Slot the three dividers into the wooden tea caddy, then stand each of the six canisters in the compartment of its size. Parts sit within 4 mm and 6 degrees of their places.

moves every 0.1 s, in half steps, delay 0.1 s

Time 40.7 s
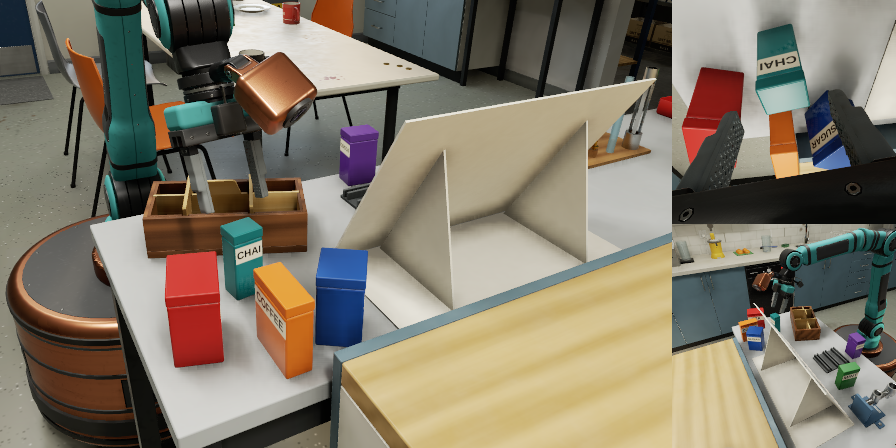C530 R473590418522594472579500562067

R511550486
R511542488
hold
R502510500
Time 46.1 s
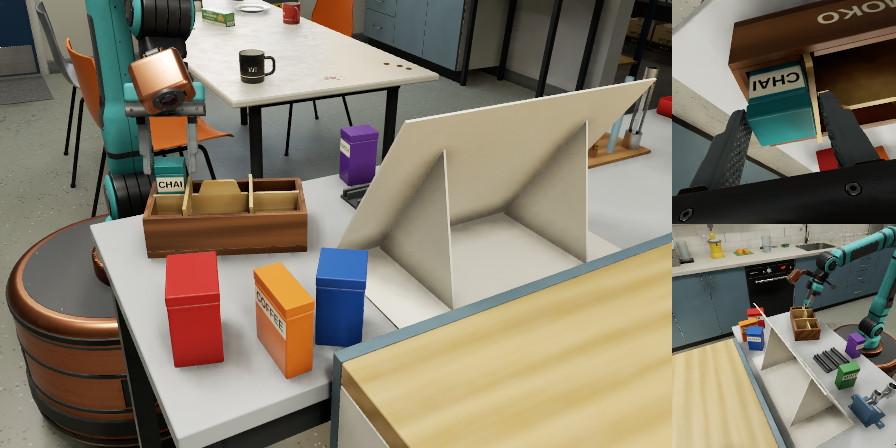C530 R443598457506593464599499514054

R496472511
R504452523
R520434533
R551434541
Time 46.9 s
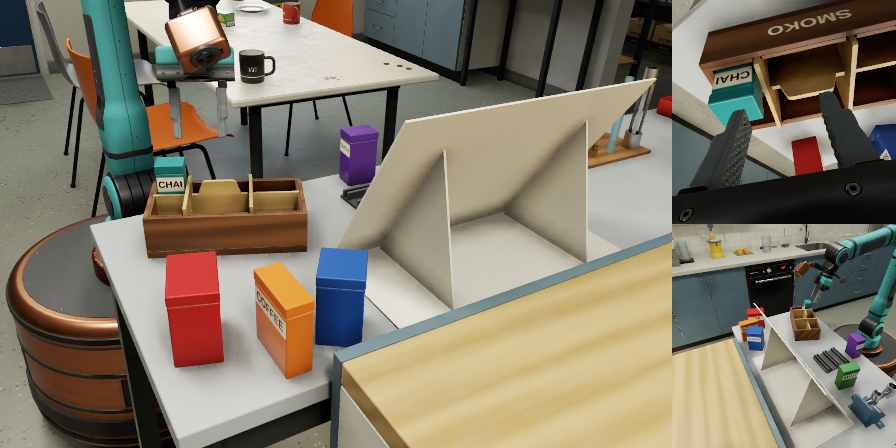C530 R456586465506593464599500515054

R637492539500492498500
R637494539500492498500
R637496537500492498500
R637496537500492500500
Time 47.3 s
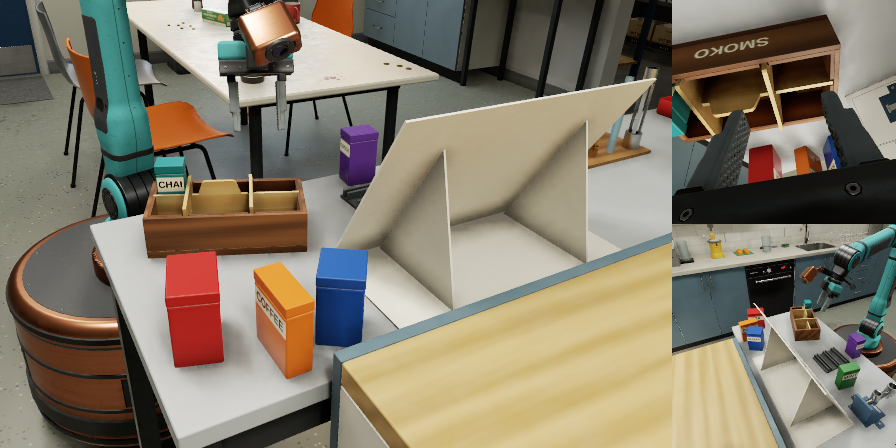C530 R478585471507593464598500519057

R637496537500492500500
R637498537500492500503
R637496537500492498500
R637498537500492498500
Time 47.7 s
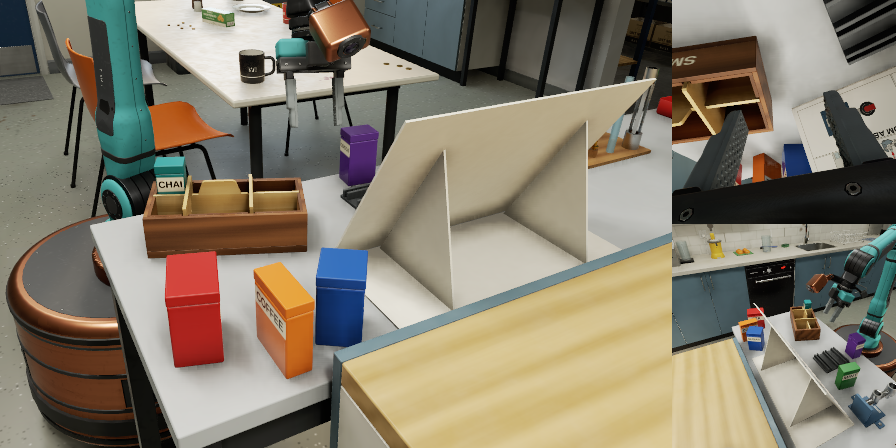C530 R500584477508593465597501523060

R637498539500492498500
R637498539500492498500
R637498539500492500500
R637500537500492500500
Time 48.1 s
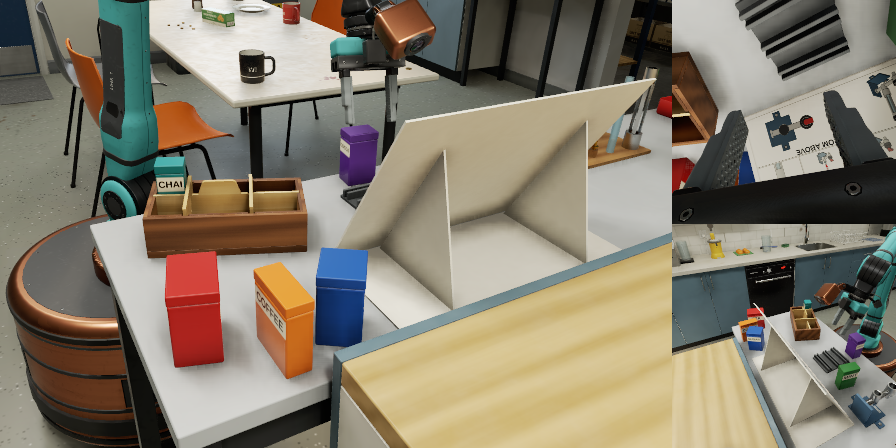C530 R522584483510593465596500527060

R638502535500492500500
R634506533
R625510529500496498500
R604516523
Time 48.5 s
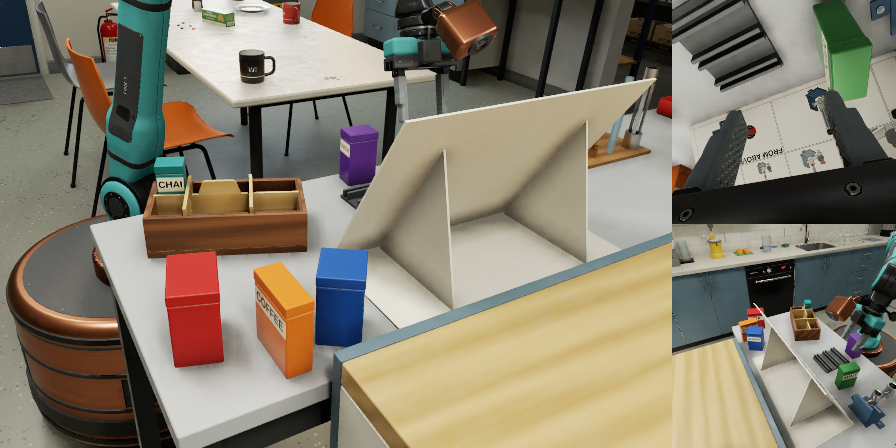C530 R544585489511593465595501531060

R579520514500498498500
R549520508
hold
hold
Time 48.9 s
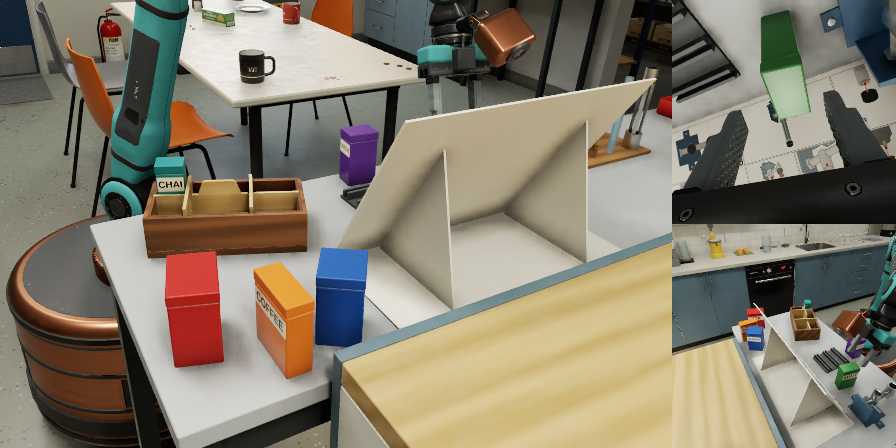C530 R556588491511593466595500532060

R500498500
hold
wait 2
R499510496
R502524492
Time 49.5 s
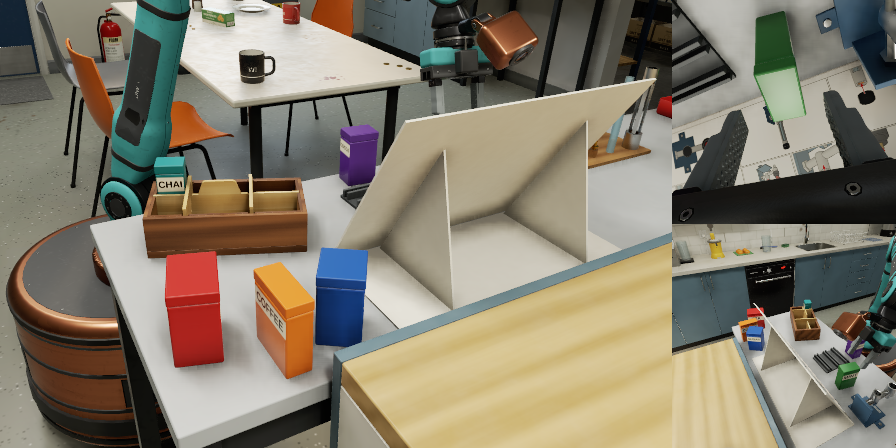C530 R557589491512593466595500532060

R503544484
R504552480
R504550480
R503542484
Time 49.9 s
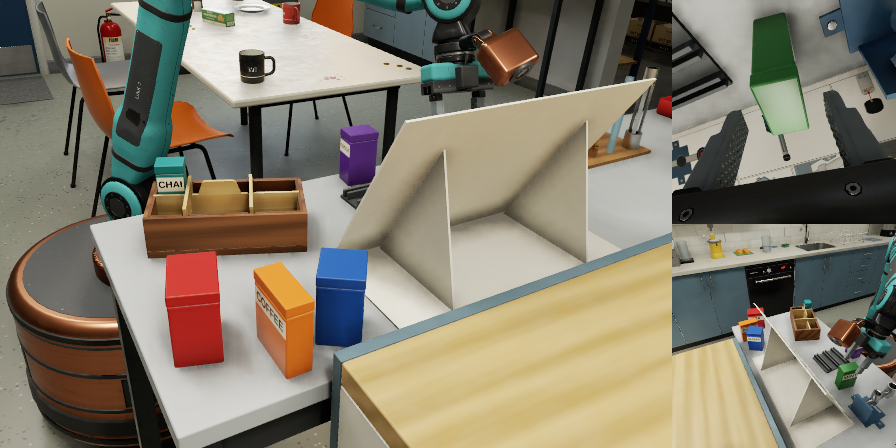C530 R558596488512593466595500532060

R502526490
R501512496
hold
R500496502500500500460
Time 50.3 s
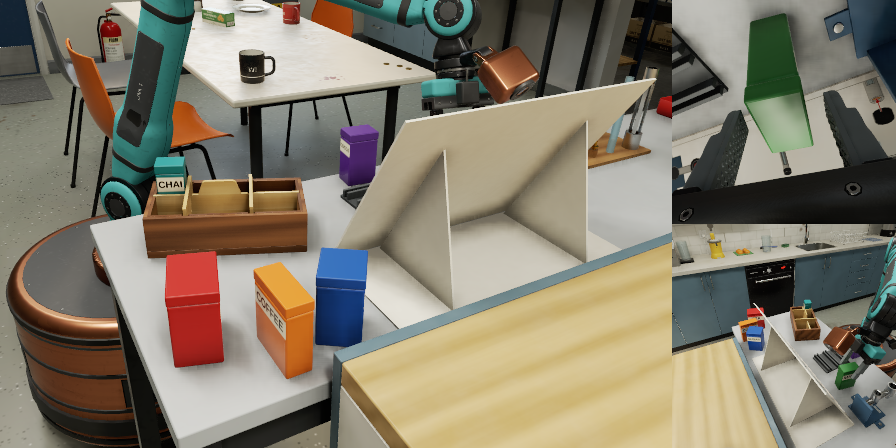C530 R558600487512593466595500532060

R500496502500500500460
R500496502500500500460
R498498502500500500466
R498494502
R498480502
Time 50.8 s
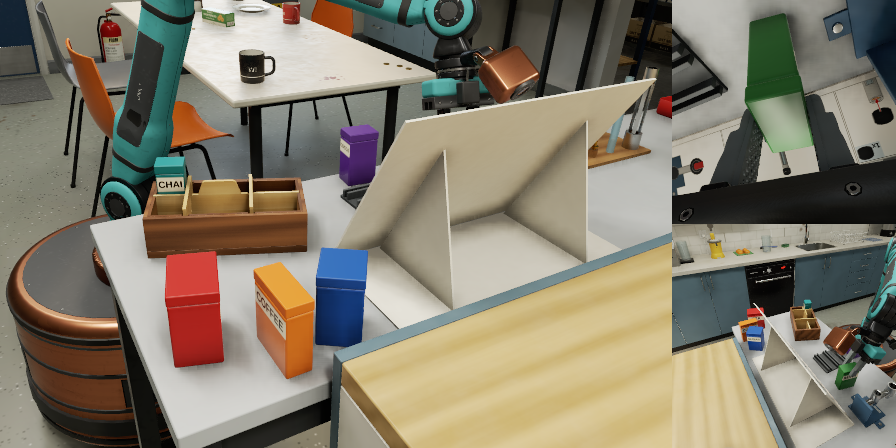C530 R558600487512593466595500532034

R496458501
R486430497500496500500
R471408492500490500500
R446404483500478500500
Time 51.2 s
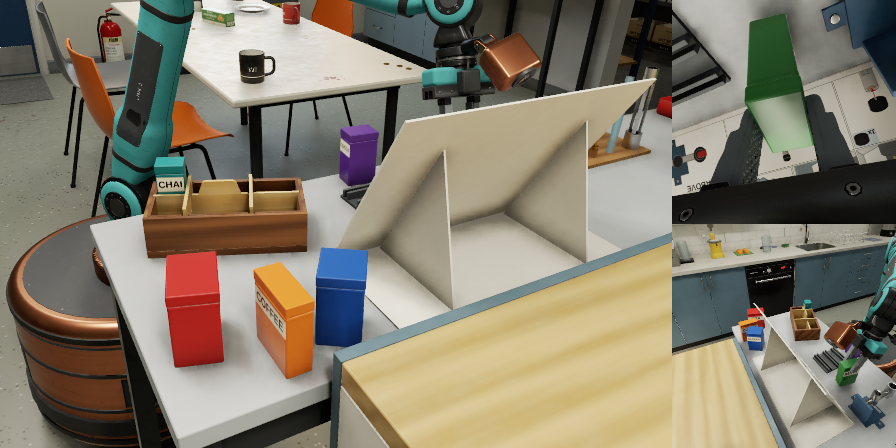C530 R558594486512593466594500533034

R425410477500466500500
R413428475500456500500
R413440477500452500500
R417454477500450500500
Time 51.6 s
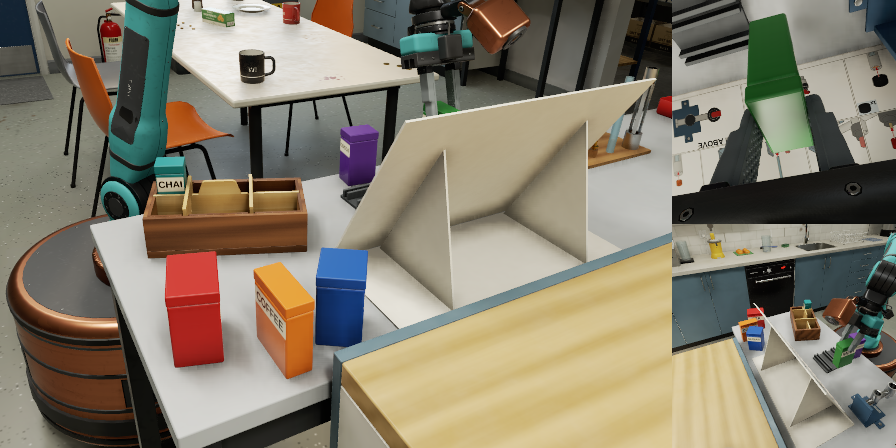C530 R547580483518593469587500550034

R419460476498450498500
R417462477500450498500
R415464477500450498500
R413466477500448500500
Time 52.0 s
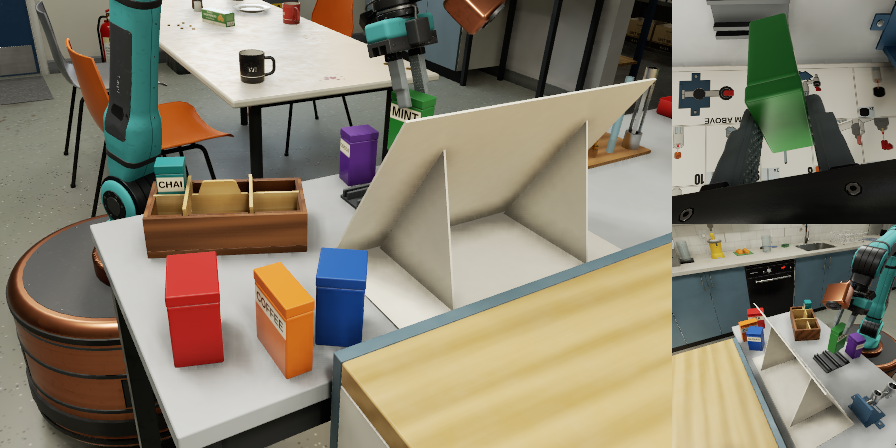C530 R534574479526593475570500572034

R413468477500448500500
R413470477500448500500
R412468479500448500500
R412468479500448500500
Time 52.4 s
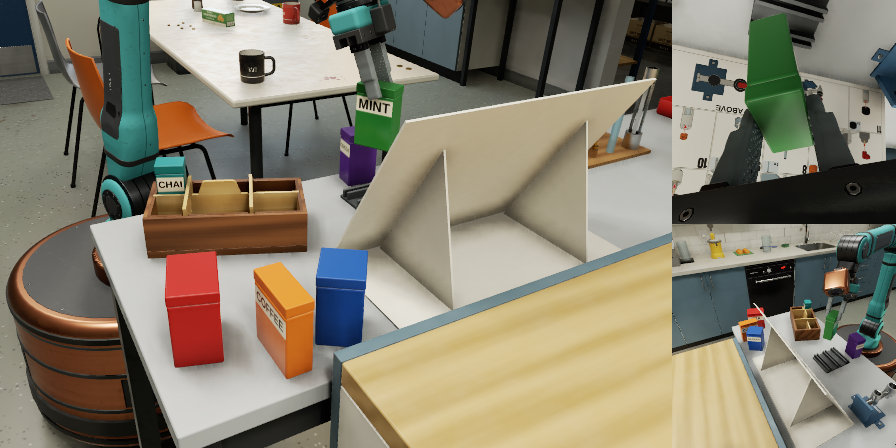C530 R520570475532593484547500589034

R412468479500448500500
R411470478500450500500
R411474478500450500500
R405478477500450502500
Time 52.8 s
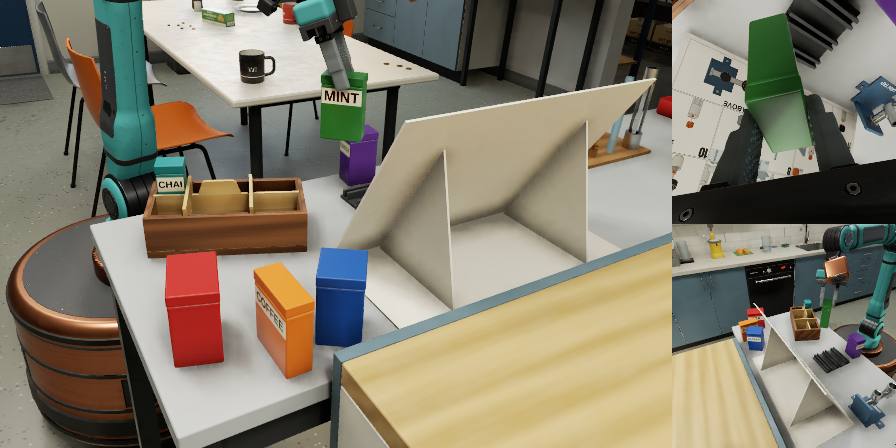C530 R506565470536593493520500598034

R399482476500450502500
R393492473500456502500
R395506473500466500500
R419524478500480500500
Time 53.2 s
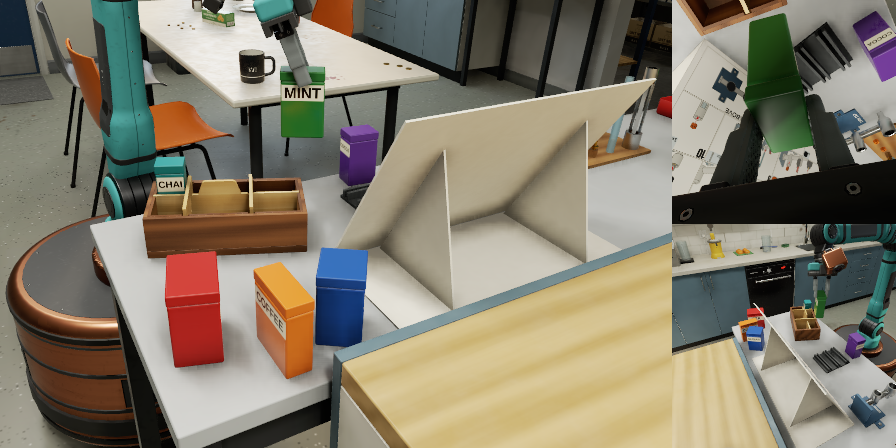C530 R491563466536593503493500600034

R446534485
R474528495
hold
hold
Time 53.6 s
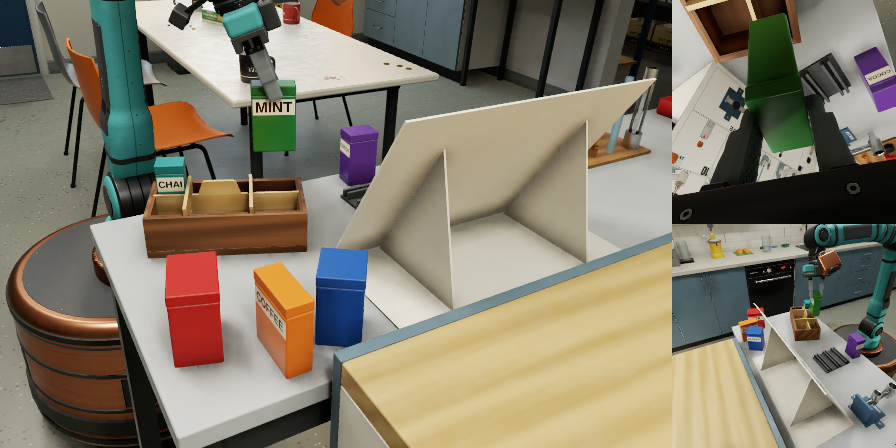C530 R482568463536593505487500599034

hold
R498498502
hold
R498502502500498500500
R499510504
R499524504
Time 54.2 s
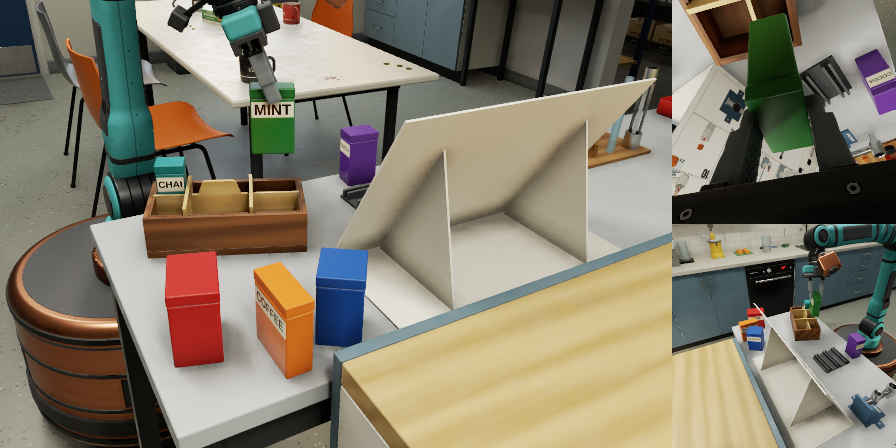C530 R482569463536593505487500599034

R499540504
R499548504
R497552504
R497548504
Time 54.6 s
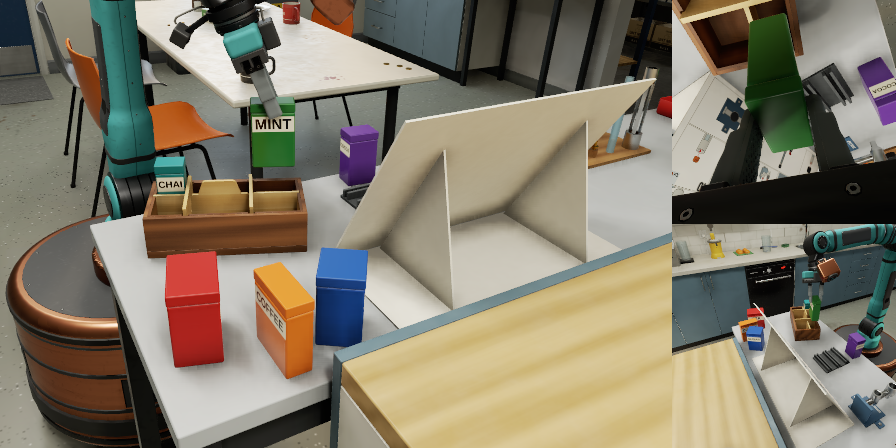C530 R482575463536593505486500599034

R497544504
R500540502
R500540502
R500544502
